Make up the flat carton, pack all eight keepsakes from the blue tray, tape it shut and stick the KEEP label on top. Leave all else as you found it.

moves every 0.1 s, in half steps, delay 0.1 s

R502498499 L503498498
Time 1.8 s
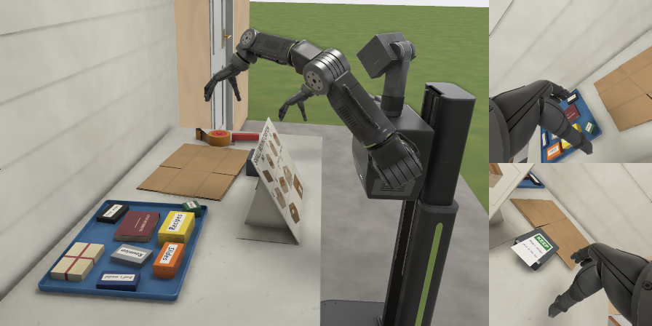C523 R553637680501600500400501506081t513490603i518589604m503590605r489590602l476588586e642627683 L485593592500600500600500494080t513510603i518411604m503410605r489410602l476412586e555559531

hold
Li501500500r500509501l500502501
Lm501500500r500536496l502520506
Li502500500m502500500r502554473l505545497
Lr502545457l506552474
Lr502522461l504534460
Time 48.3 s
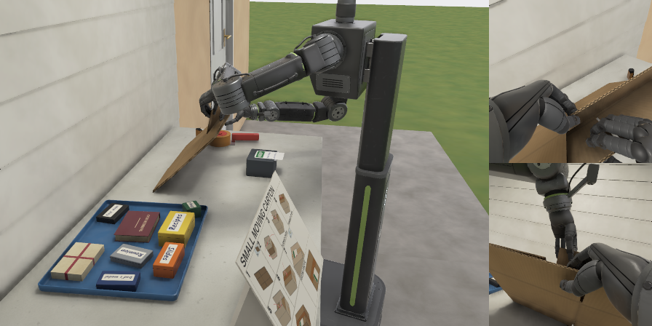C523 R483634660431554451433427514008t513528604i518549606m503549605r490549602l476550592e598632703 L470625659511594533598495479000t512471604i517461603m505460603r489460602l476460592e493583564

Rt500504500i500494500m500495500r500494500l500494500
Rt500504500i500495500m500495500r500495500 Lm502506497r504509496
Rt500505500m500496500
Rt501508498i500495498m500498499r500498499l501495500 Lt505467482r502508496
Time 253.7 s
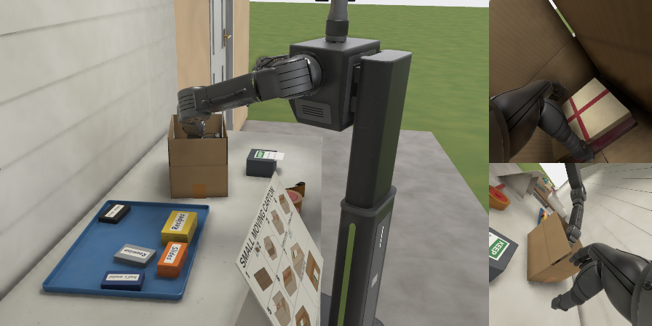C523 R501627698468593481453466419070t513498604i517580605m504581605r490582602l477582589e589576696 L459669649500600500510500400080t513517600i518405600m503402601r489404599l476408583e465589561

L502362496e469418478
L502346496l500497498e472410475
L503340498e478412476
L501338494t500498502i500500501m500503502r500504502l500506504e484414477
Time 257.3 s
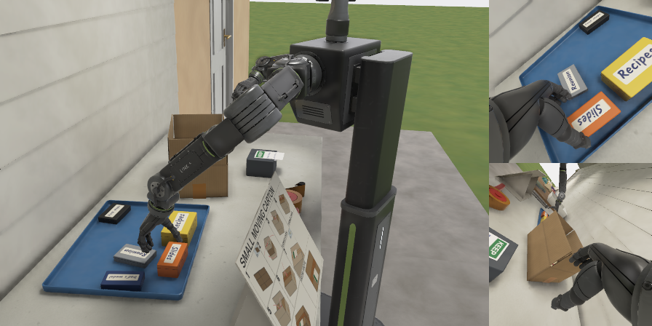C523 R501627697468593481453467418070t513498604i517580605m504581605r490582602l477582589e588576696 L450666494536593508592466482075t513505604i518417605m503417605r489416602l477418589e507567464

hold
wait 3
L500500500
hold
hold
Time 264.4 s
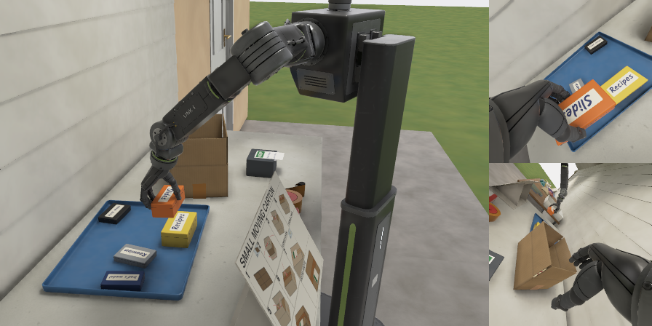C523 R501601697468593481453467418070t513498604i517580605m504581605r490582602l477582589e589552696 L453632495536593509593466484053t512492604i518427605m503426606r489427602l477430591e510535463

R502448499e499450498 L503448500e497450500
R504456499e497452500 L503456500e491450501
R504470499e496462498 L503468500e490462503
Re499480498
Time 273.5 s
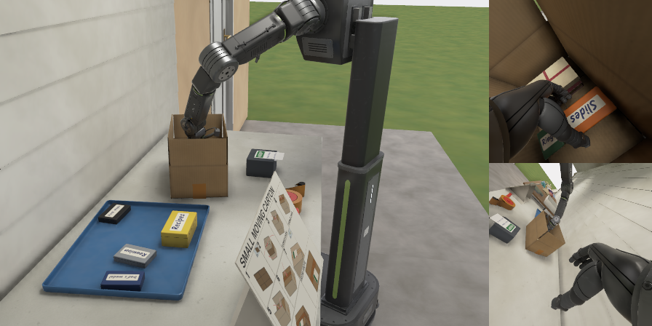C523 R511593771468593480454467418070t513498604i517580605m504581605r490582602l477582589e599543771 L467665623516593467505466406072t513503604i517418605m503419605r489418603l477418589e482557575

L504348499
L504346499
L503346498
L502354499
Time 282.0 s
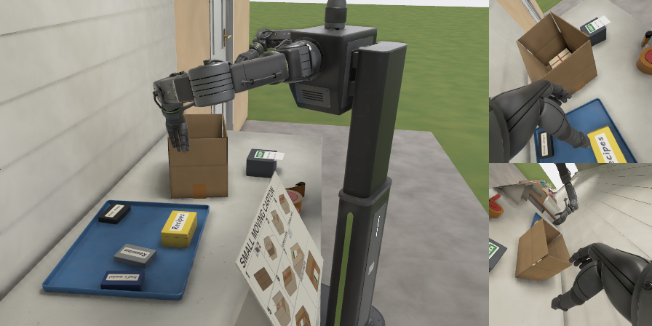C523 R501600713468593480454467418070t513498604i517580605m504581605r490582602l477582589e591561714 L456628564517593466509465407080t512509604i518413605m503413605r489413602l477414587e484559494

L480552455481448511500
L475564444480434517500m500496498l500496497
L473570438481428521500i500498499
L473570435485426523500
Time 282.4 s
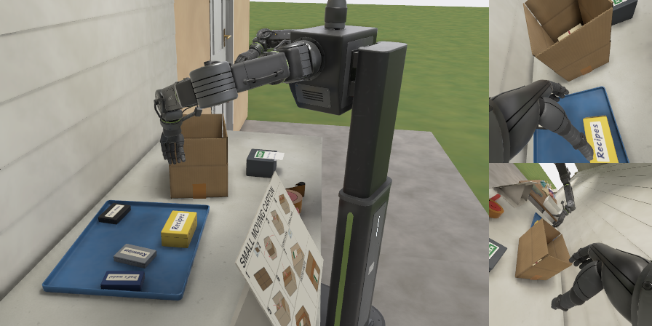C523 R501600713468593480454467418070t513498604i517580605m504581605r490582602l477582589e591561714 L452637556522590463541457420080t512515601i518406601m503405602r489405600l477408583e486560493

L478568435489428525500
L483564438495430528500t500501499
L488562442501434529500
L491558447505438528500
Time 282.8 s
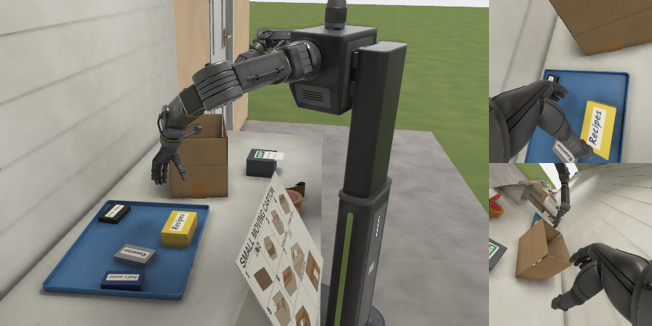C523 R501600713468593480454467418070t513498604i517580605m504581605r490582602l477582589e591561714 L448648545523592468575462446080t512515600i518405601m503405602r489405600l477408583e488560491

L498554450512444526500
L504550455515448524500
L512548462518452522500
L518546467521456519500
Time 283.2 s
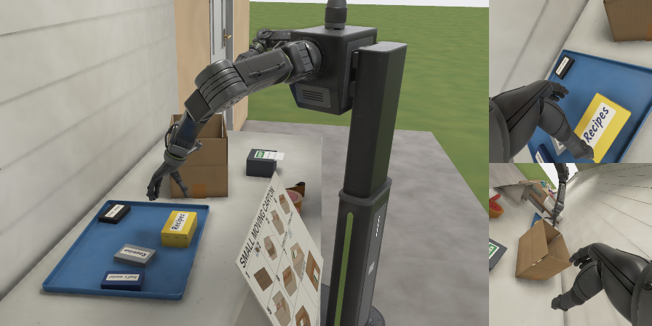C523 R501600713468593480454467418070t513498604i517580605m504581605r490582602l477582589e591561714 L448657538518597481593477470080t512516600i518405601m503405602r489405600l477408583e490560490

L523542474524460517500
L523532481521470512500
L521522488517480507500
hold
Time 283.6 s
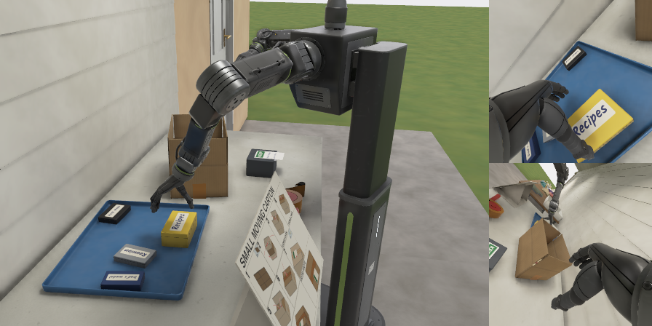C523 R501600713468593480454467418070t513498604i517580605m504581605r490582602l477582589e591561714 L451663535512599496598487486080t512516600i518405601m503405602r489405600l477408583e491560489

hold
hold
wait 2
L506518501500498500500
L508540501
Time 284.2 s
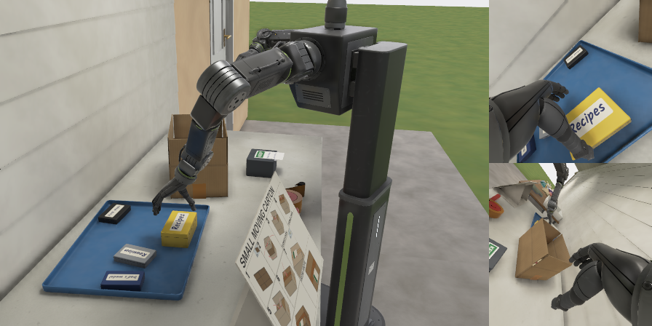C523 R501600713468593480454467418070t513498604i517580605m504581605r490582602l477582589e591561714 L452664535512599498598488487080t512516600i518405601m503405602r489405600l477408583e491560489

L514560502500498500500
L514568502500498500500
L511560502
L508544501
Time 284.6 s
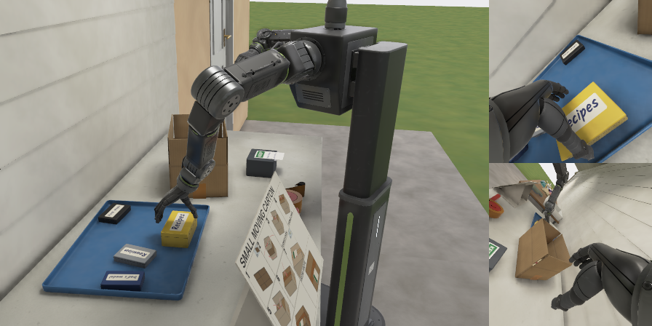C523 R501600713468593480454467418070t513498604i517580605m504581605r490582602l477582589e591561714 L453674535512599499599488489080t512516600i518405601m503405602r489405600l477408583e485566494

L506524501
hold
hold
Lt500498502i500503502m500502502r500504502l500506504
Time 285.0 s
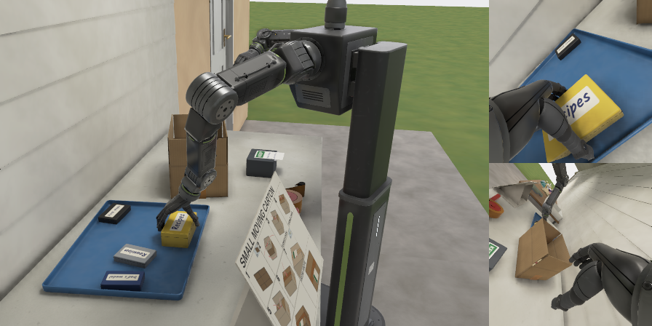C523 R501600713468593480454467418070t513498604i517580605m504581605r490582602l477582589e591561714 L454678536512599499599488489080t512516600i518405601m503405602r489405600l477408583e484568495

Lt500496503i500505503m500505503r500506502l500507505
Lt500495503i500506503
Lt500493503i500506503m500506502r500505501
Lt500494502i500501500m500506500r500505501
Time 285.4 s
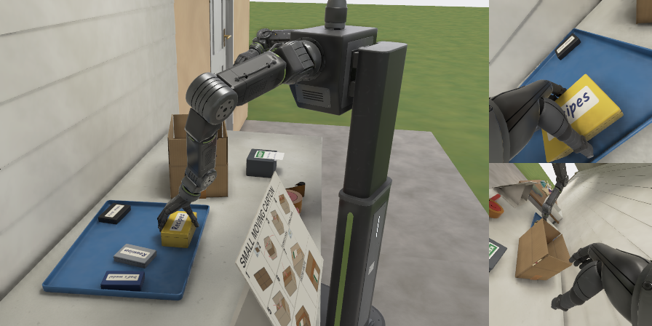C523 R501600713468593480454467418070t513498604i517580605m504581605r490582602l477582589e591561714 L454678536512599499599488489080t512512603i517409604m503409605r489411602l477415587e484568495

Lt500499500m500505500r500506500
Lm500504500r500505500l500497498
L502500499m500505500r500505500
Lm500505500r500505500
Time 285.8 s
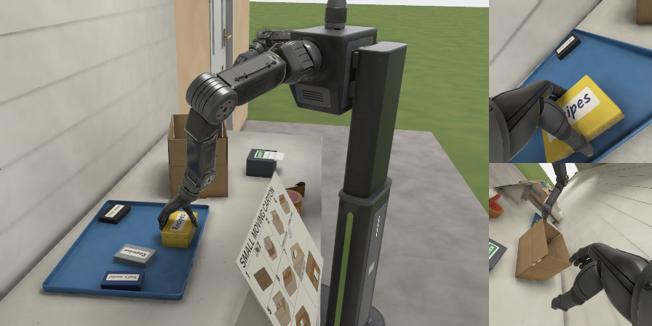C523 R501600713468593480454467418070t513498604i517580605m504581605r490582602l477582589e591561714 L454678536512599499599488489080t512513602i517411604m504415605r489417602l477414587e484568495

Lm500505500r500505500l499497498
Lt500486503i500504501m500501500r500501500
Lt501470504i500511503m500505500r500503501
Lt501455501i500519504m500509500r500505501
Lt502451499i500521504m500512500r501507501l500501501
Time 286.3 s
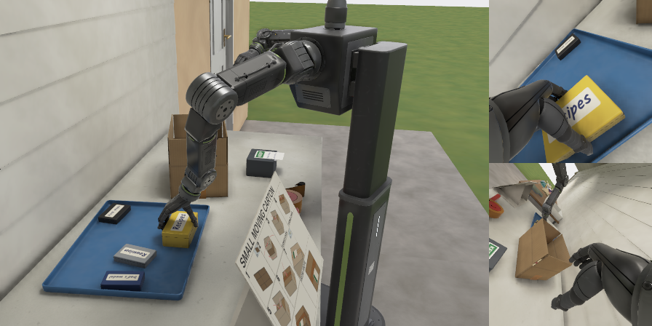C523 R501600713468593480454467418070t513498604i517580605m504581605r490582602l477582589e591561714 L454678536512599499599488489080t513510603i518413605m504418605r489418602l476410584e484568495

hold
hold
L500478500i499519503l500502501
L500454500
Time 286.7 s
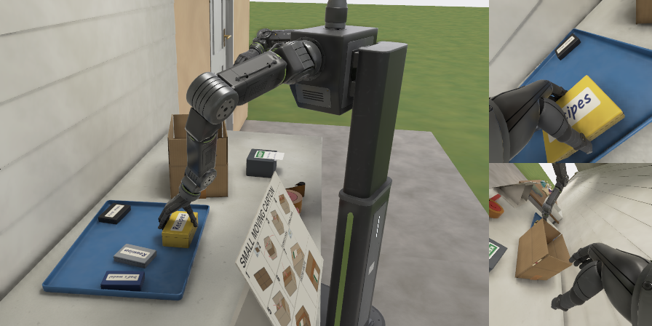C523 R501600713468593480454467418070t513498604i517580605m504581605r490582602l477582589e591561714 L454678536513599499599487489080t513510603i518414605m504418605r490419602l476411585e484567495

L498422501
L495400506501504502500
L486382522501510502500t501453498r500506500l500499499
L474374539501516502500e544462466
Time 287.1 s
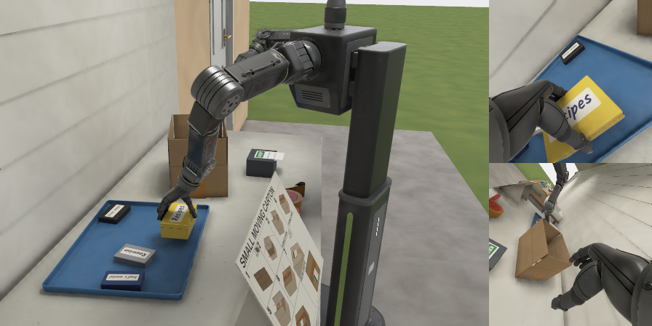C523 R501600713468593480454467418070t513498604i517580605m504581605r490582602l477582589e591561714 L453666536512599498599488488080t513510603i517414605m503418605r490419602l476412586e491560489

L463370554501520502500e536472479
L458372565501526502500
L461376580500534500500
L468382592500544500500r501507501
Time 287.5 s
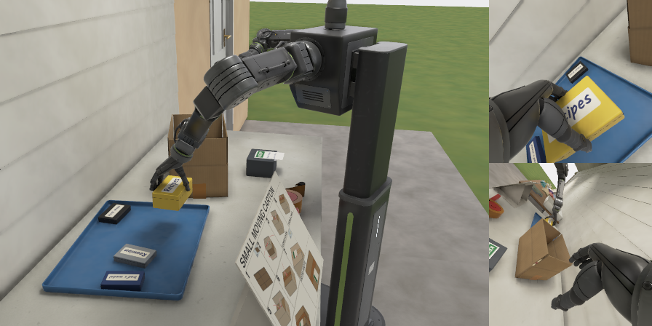C523 R501600713468593480454467418070t513498604i517580605m504581605r490582602l477582589e591562714 L447645545511599497597489477080t512509603i517414605m503419605r489419602l476412585e495556486

L476392606500552500500
L480398616500558500500
L486406624500562500500
L492412626501564502500
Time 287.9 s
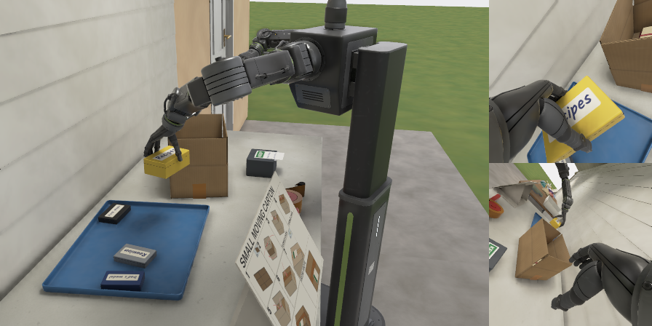C523 R501600713468593480454467418070t513498604i517580605m504581605r490582602l477582589e591562714 L442627562510599493586488450080t513509603i517414605m503419605r489419602l476412585e489557490

L509428632501564502500
L528446638501564502500
L546468642500562500500e422524586
L557484641502560499500
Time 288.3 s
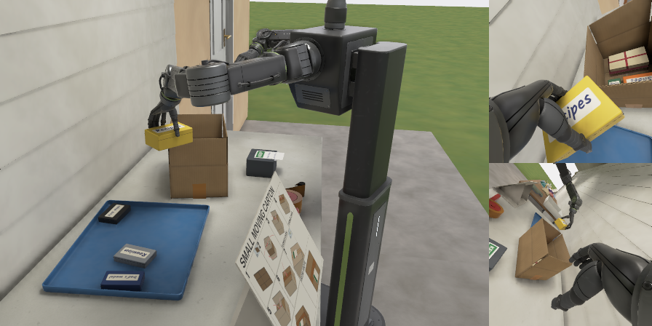C523 R501600713468593480454467418070t513498604i517580605m504581605r490582602l477582589e592561714 L443616584507599490562488422080t513509603i517414605m503419605r489419602l476412585e477562501

L565492641500558500500
L568498638500558500500
L568502638501556502500
L566512630503554500500e452524621
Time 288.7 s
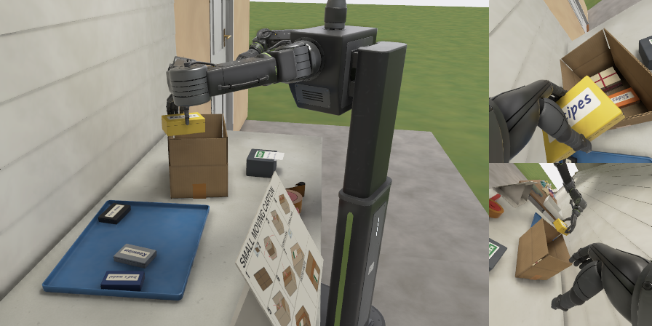C523 R501600713468593481454467418070t513498604i517580605m504581605r490582602l477582589e592561714 L453615608504599487532487406080t512509603i517414605m503419605r489419602l476412585e466566519

L549546595503540500500e469528594
L531582557503524500500
L515612524
L506626505
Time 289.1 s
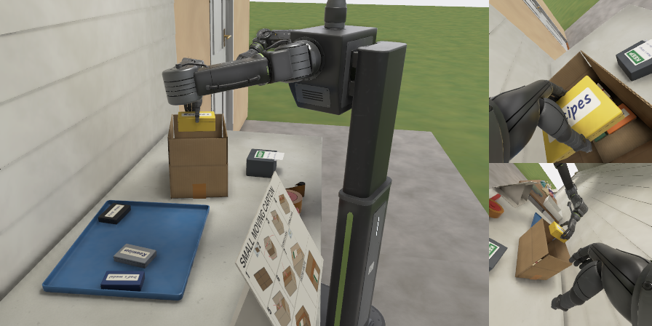C523 R501600713468593480454467418070t513498604i517580605m504581605r490582602l477582589e592561714 L461624624501599488511488401080t512509603i517414605m503419605r490419602l476412585e462571531

L500630497
L499632496500500500500
L499630496
L501626494e512552523
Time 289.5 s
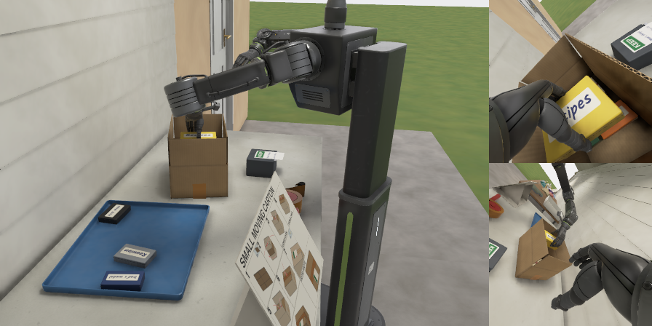C523 R501600713468593480454467418070t513498604i517580605m504581605r490582602l477582589e592561714 L461645624501599488510488401080t512509603i517414605m503419605r490419602l476412585e464581535

L503606493e511542522
L501582494
L500558493
L501542494t500454498i500519503r500506501
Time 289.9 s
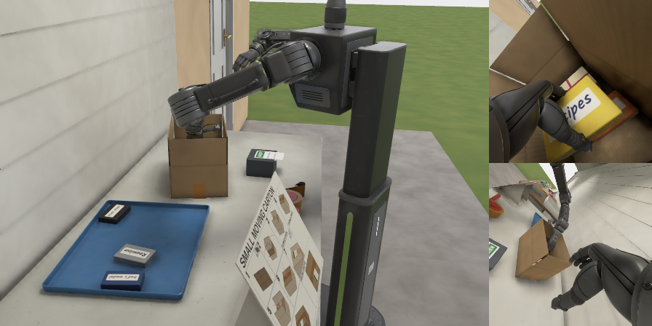C523 R501600713468593480454467418070t513498604i517580605m504581605r490582602l477582589e592561714 L461662624501599488510488401080t513509603i517414605m503419605r490419602l476412585e465587538

L501524494
hold
hold
hold
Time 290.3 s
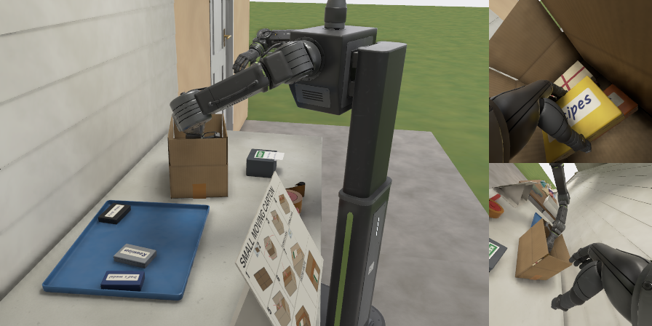C523 R501600713468593480454467418070t513498604i517580605m504581605r490582602l477582589e592561714 L461667624501599488510488401080t511509603i518414605m504418605r489418603l476412585e466589538

hold
hold
L502498499t502466502i499514503m501509500r500504500
Lt501488502i500504501m500503500r500502500
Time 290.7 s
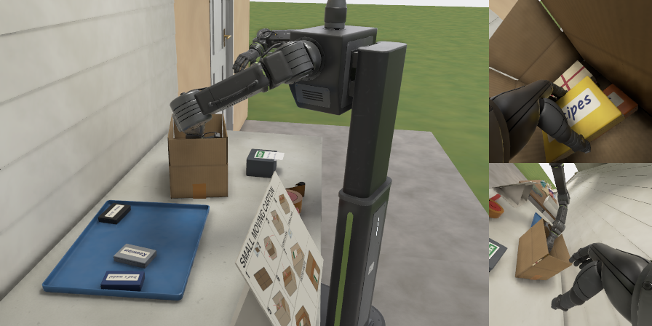C523 R501600713468593480454467418070t513498604i517580605m504581605r490582602l477582589e592561714 L461667624501599488510488401080t511509603i518414605m504418605r489418603l476412585e466589538

Lt501500500i500499500m500499500r500499500
Lt499500500i500498499l500498499
Lt499501500i500498499m500498500r500498500l500497498
Lt499501500i500498499m500498500r500498500l500497498
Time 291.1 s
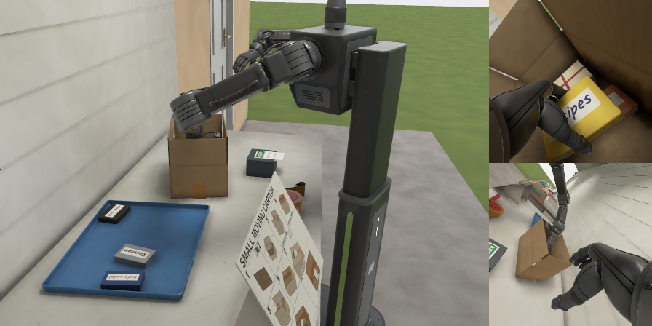C523 R501600713468593480454467418070t513498604i517580605m504581605r490582602l477582589e592561714 L461667624501599488510488401080t511513602i518412605m504417605r489417603l476410584e466589538

Lt500503499i500492496m500493499r500493500l500494496
Lt501505497i500490494m500491497r500490498l500493494
Lt502504498i500487492m500492498l500495496
Lt502501499i500492495l500499499
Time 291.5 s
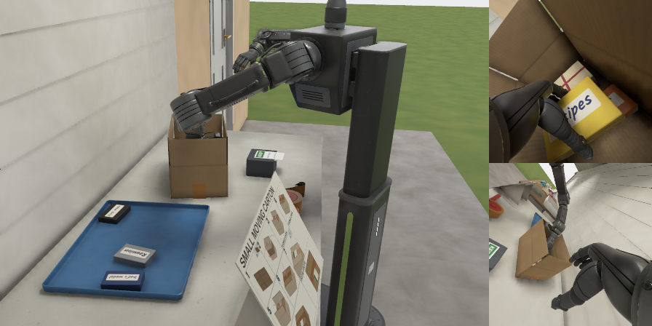C523 R501600713468593480454467418070t513498604i517580605m504581605r490582602l477582589e592561714 L461667624501599488510488401080t512518600i518404601m504408603r489408601l476404579e466589538

Lt501498501i500501500l500501500
Li500505503r500499499l500501501
L502496499t500498500l500501501
L502478499t500499500l499501501
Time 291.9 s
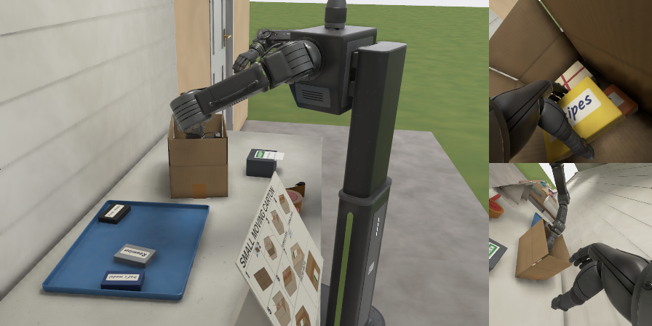C523 R501600713468593480454467418070t513498604i517580605m504581605r490582602l477582589e592561714 L461667624501599488510488401080t513515601i518405602m504406603r489406600l477406581e466589538

L503456498l499502502
L502422496
L502396496l500501501
L502368499
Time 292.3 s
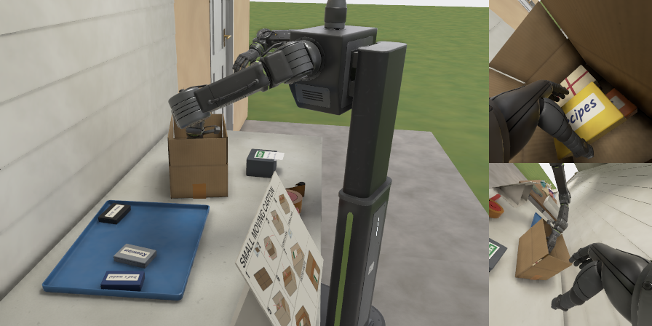C523 R501600713468593480454466418070t513498604i517580605m504581605r490582602l477582589e592561714 L461656624501599488510488401080t513515601i518406602m504406603r489406600l476407583e465584535

L502352499e483434480
L502342499e484430482
L499346491499496498500t500498501i500505502m500503501r500503502l501506504e489434481
L486374456502480499500t500495503i500507503m500505502r500505502l501507504e504444448
